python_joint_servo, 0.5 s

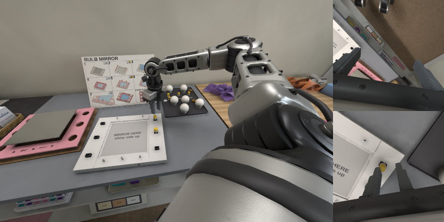R joints 114 66 -122 103 -84 77 29, 431 -349 82, 3 0 -100, 8 -100 0, 30. L joints 146 48 -96 105 138 -113 65, 292 199 396, 0 0 -100, 0 100 0, 110. Torso joints 347. Base. Head -48 39. Camera 98 -63 430, 52 -57 -63, -74 -68 0
right.servo_j([1.987, 1.156, -2.125, 1.795, -1.463, 1.347, 0.504])
right.gripper.move(0.030)
left.servo_j([2.556, 0.830, -1.680, 1.825, 2.408, -1.973, 1.137])
left.gripper.move(0.110)
torso.move(0.347)
base.move(0.000, 0.000, 0.000)
head.move(-0.830, 0.687)

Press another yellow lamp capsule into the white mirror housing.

right.servo_j([2.007, 1.289, -2.132, 1.554, -1.476, 1.216, 0.128])
right.gripper.move(0.024)
left.servo_j([2.557, 0.830, -1.680, 1.823, 2.408, -1.975, 1.136])
